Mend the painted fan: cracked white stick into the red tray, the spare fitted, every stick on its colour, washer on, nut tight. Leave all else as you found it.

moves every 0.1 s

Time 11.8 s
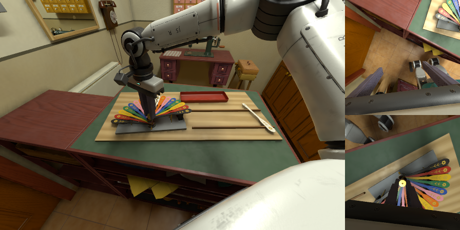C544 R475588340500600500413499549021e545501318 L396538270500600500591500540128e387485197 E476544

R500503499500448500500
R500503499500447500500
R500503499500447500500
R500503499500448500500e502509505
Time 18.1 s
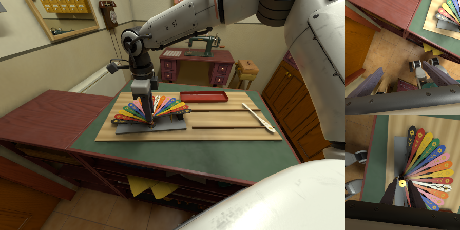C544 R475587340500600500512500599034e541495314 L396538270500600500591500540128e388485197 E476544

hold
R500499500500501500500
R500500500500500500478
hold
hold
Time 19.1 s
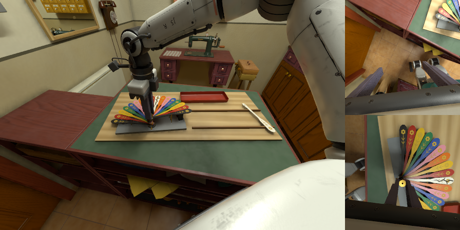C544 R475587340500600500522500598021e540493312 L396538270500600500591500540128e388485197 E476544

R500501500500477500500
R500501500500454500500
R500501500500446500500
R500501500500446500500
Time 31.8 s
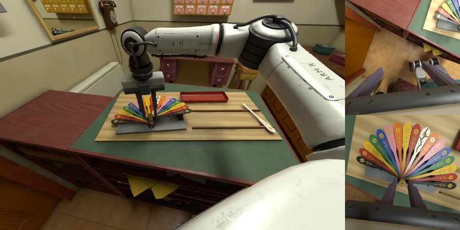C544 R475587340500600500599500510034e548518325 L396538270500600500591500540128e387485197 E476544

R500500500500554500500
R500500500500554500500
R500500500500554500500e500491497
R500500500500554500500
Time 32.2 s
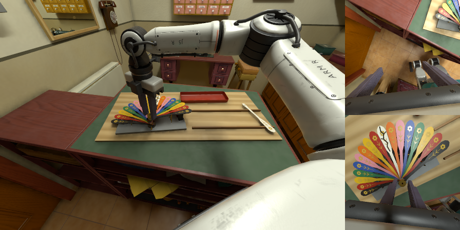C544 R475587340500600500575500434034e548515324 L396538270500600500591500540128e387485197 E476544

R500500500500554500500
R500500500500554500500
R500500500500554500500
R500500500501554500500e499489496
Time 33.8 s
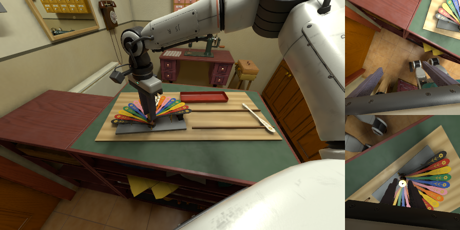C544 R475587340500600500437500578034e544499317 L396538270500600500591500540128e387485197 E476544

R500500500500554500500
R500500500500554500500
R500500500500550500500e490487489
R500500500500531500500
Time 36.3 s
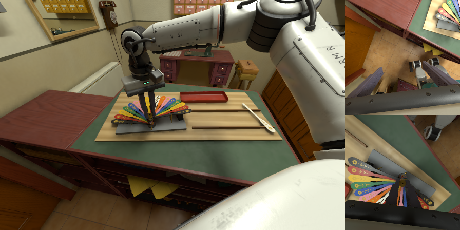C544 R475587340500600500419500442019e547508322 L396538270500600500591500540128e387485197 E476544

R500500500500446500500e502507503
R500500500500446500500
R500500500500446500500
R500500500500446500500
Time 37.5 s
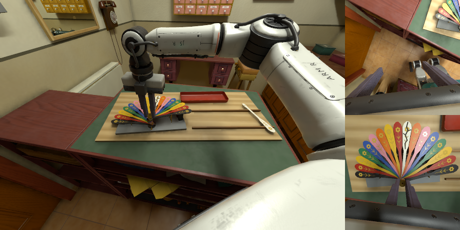C544 R475587340500600500600500496019e549518325 L396538270500600500591500540128e387486197 E476544

R500500500500446500500
R500500500500446500500
R500500500500446500500e500501500
R500500500500446500500
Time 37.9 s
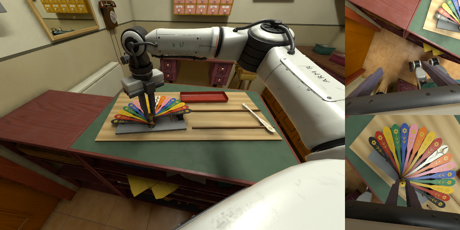C544 R475587340500600500571500570019e549520326 L396538270500600500591500540128e387485197 E476544

R500499500500450500500
R500499500500469500500
R500498500500489500500
hold
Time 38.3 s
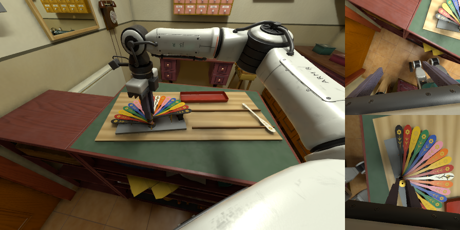C544 R475587340500600500530500595019e549521326 L396538270500600500591500540128e388485197 E476544

hold
hold
R500495500
R500491499500501500500
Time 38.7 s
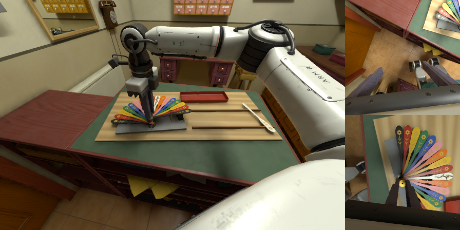C544 R475585340500600500530500595019e549521326 L396538270500600500591500540128e388485197 E476544

R499491491500505500500
R498493482500510500500
R498498473500514500500
R497505468500517500500
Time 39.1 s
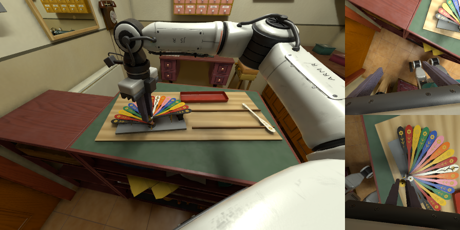C544 R474583330500600501546500589019e549518325 L396538270500600500591500540128e388485197 E476544

R497516466500519500500
R496525466499519500500
R496531467499518500500
R497534469499517500500e491508501
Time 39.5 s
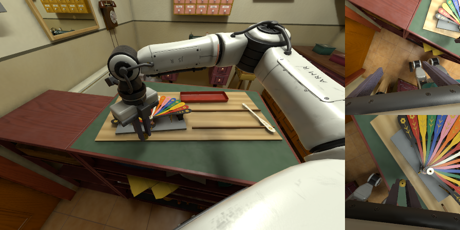C544 R472595316500600500569500573019e547521326 L396538270500600500591500540128e388485197 E476544

R499534480499511500500
R499531492500505500500
R499522498
R500511500500500501515
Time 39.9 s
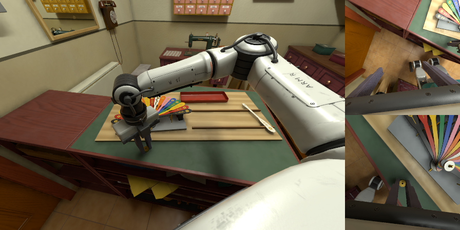C544 R472607312500600500574500567019e544525326 L396538270500600500591500540128e388485197 E476544

R500504500
R501501500500500500500
hold
hold
hold
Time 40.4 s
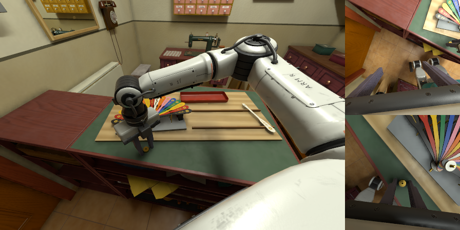C544 R472607312500600500574500567034e545526327 L396538270500600500591500540128e388485197 E476544

R500496500
R500491500
R500488500
R500486501
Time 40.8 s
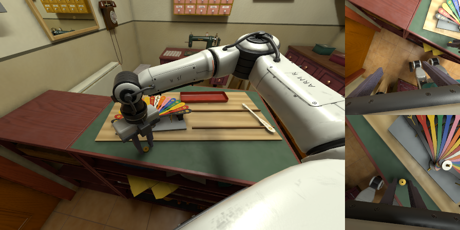C544 R472604312500600500574500567034e545524326 L396538270500600500591500540128e387485197 E476544

R500481505500503500500
R501476511500508500500
R501474518500513500500
R503476523500517500500
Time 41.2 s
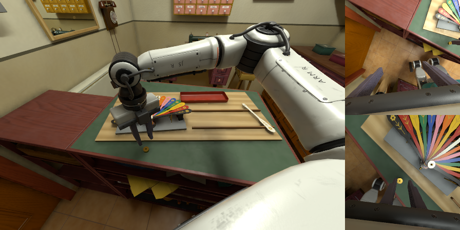C544 R472594317500600500581500559034e547520326 L396538270500600500591500540128e387485197 E476544

R503478525500518500500
R502481525500518500500
R502485525500518500500e501492498
R502490525500518500500e501493498
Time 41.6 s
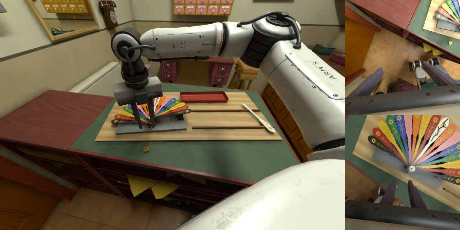C544 R473586326500600500593500537034e549517325 L396538270500600500591500540128e387485197 E476544

R503495525500518500500
R503498524500518500500
R502500520500514499500
R501501514501510500500
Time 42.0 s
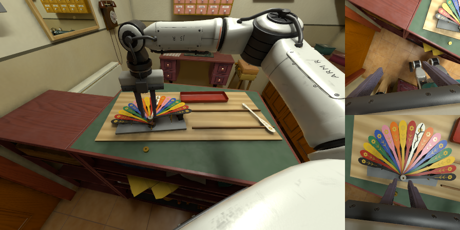C544 R475584338500600499600500509034e548516325 L396538270500600500591500540128e387485197 E476544

R500501507501505500500
hold
hold
hold
hold
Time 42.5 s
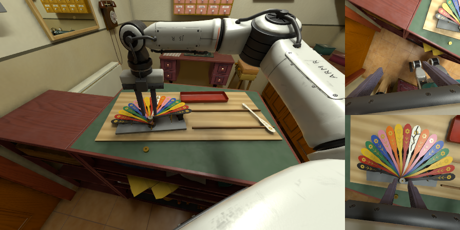C544 R475584340500600500600500504034e548516325 L396538270500600500591500540128e388485197 E476544

hold
hold
R500504500
R500509500
R500511500
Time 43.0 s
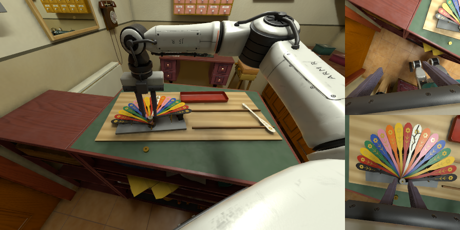C544 R475587340500600500600500505034e548517325 L396538270500600500591500540128e388485197 E476544

R500510500
R500508500
R500505500
hold
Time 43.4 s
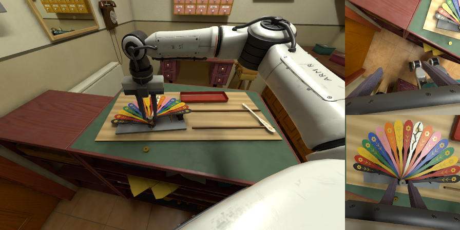C544 R475590340500600500600500504034e548519325 L396538270500600500591500540128e388485197 E476544

hold
R500500500500500500466
hold
hold
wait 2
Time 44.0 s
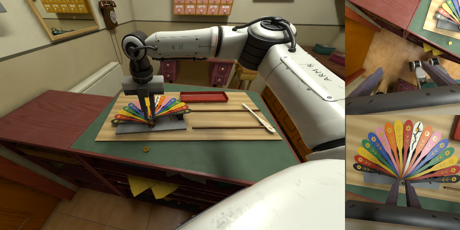C544 R475590340500600500600500504019e548519325 L396538270500600500591500540128e388485197 E476544

hold
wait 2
R500496500
R500492500
R500488500
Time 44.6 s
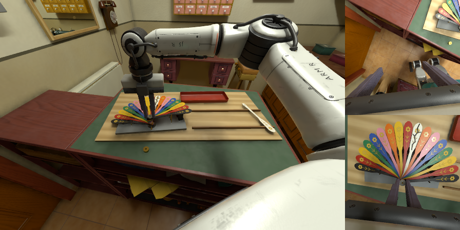C544 R475587340500600500600500504019e548518325 L396538270500600500591500540128e388485197 E476544

R501488499500501500500
R503489495500504500500
R504491489500508500500
R506496483500512500500
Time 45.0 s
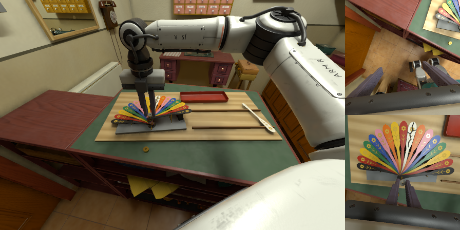C544 R476583336500600501600500496019e550515325 L396538270500600500591500540128e388485197 E476544

R509501479499515500500
R510506477499517500500e511495499
R509509477500517500500e510495499
R509514477500516500500e508497499
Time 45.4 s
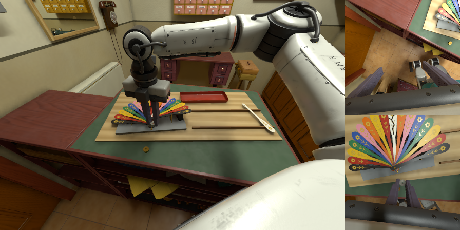C544 R480586326500600501596500471019e555514324 L396538270500600500591500540128e387486197 E476544

R509517478499516500500e508501500
R509518478499517500500
R509519478500517500500
R509522478500516500500
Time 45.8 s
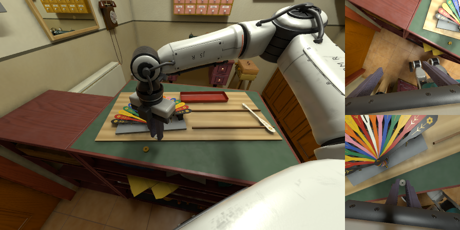C544 R484594316500600501585500448019e557514324 L396538270500600500591500540128e387485197 E476544

R508525481499514500500
R504527489499508500500
R501526496500503500500
R500518499
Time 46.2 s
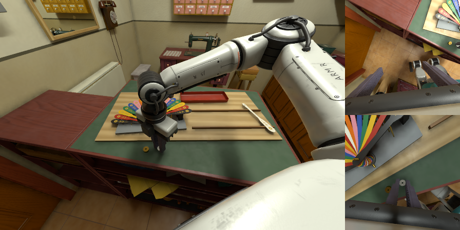C544 R486606312500600500579500439019e557518326 L396538270500600500591500540128e388485197 E476544

R500510500500500500515
R500505500
hold
hold
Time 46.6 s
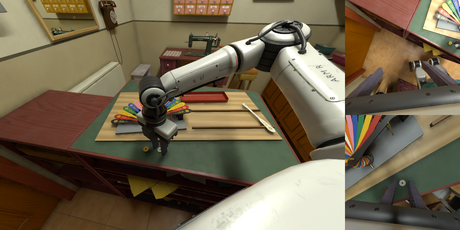C544 R486608312500600500579500439034e557520326 L396538270500600500591500540128e388485197 E476544

hold
hold
R500495500
R500491500
R500489500
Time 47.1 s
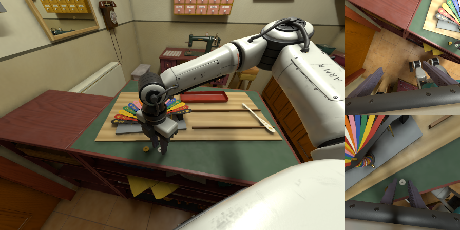C544 R486605312500600500579500439034e557519326 L396538270500600500591500540128e388485197 E476544

R500487501500500500485
R500480505500503500500
R500473510500506500500e506486496
R501470518500511500500e506485495
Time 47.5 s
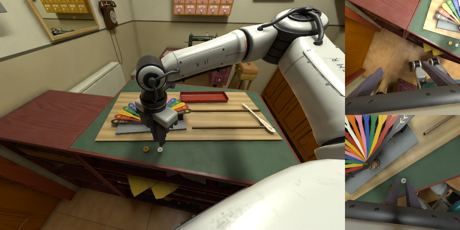C544 R486595315500600500575500434019e559515325 L396538270500600500591500540128e388485197 E476544

R501471526500515500500e506489496
R501476529500517500500e504492497
R501481529500518500500e501493497
R501487529500518500500
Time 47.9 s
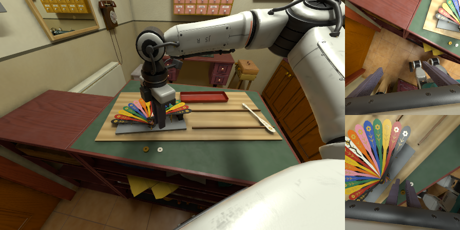C544 R486585328500600500555500416019e561511323 L396538270500600500591500540128e387485197 E476544

R501493529500517499500
R501500529501517499500
R501505527501517500500
R501506521501513500500
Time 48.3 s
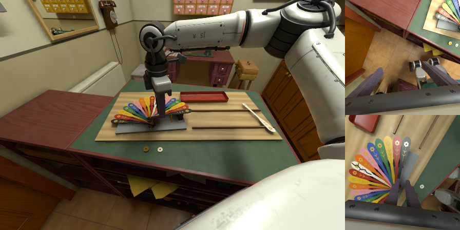C544 R487585340500600500532500405019e560511323 L396538270500600500591500540128e388485197 E476544

R501506515500509500500
R500504508
hold
R500500500501500500500
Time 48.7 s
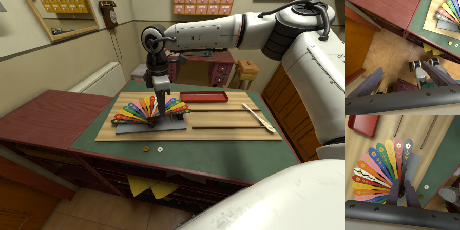C544 R487587343500600500526500403019e559513324 L396538270500600500591500540128e388485197 E476544

hold
hold
R500505500
R500511500
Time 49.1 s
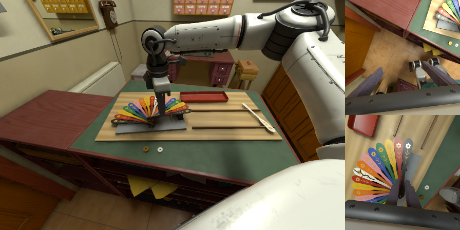C544 R487588343500600500526500403019e559513324 L396538270500600500591500540128e388485197 E476544

R500511500
R500507500
hold
hold
R499500500500500500481
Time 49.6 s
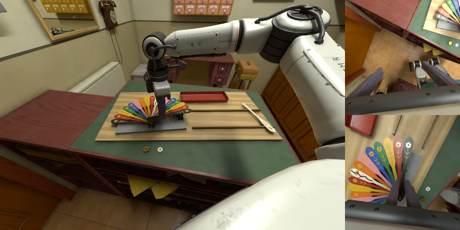C544 R487591343500600500526500403019e559514324 L396538270500600500591500540128e388485197 E476544

hold
hold
hold
hold
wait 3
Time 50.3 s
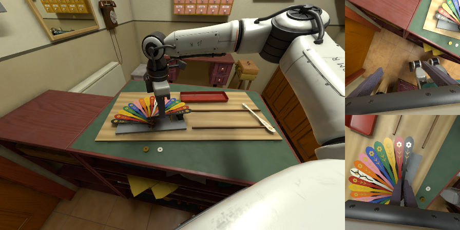C544 R487591343500600500526500403008e559514324 L396538270500600500591500540128e388485197 E476544

R500495500
R500490500
R501487500
R503487500500499500500
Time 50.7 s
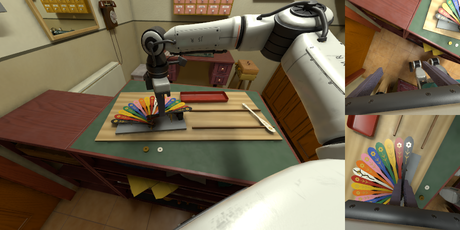C544 R487587343500600500526500403008e559513324 L396538270500600500591500540128e388485197 E476544

R513489500500496500500
R526492500500492500500e525496496
R539497500499487500500e538499494
R548502499499484500500
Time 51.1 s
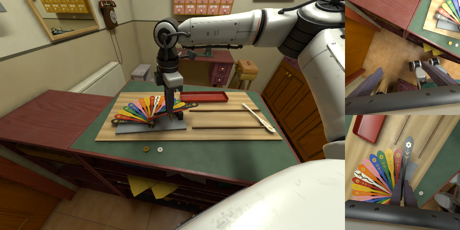C544 R498584343500600500538500407008e570512322 L396538270500600500591500540128e388485197 E476544

R551505500500483500500
R552505500500483499500
R552504500500483499500
R551504499499483499500
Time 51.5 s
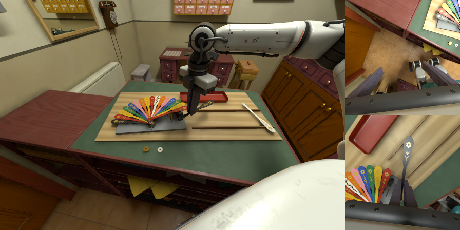C544 R520586343499600501561501420008e591517316 L396538270500600500591500540128e387485197 E476544

R551505500499483499500e539512478
R551506500500483499500
R551508500500483499500
R550510500500483499500
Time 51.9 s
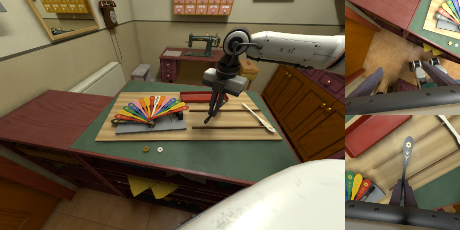C544 R543588343499600500579501439008e609524305 L396538270500600500591500540128e388485197 E476544

R550511500500483499500
R550511500500483499500
R550512500500484499500
R547513500500484499500
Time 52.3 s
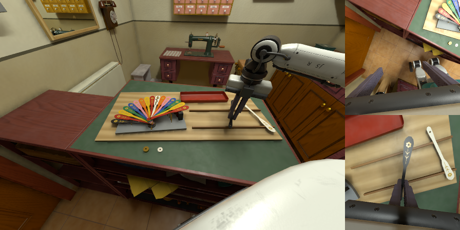C544 R565593343499600500592501461008e621534292 L396538270500600500591500540128e388485197 E476544

R536517499500488499500
R522520500500493499500
R510516500500496499500
R502510500
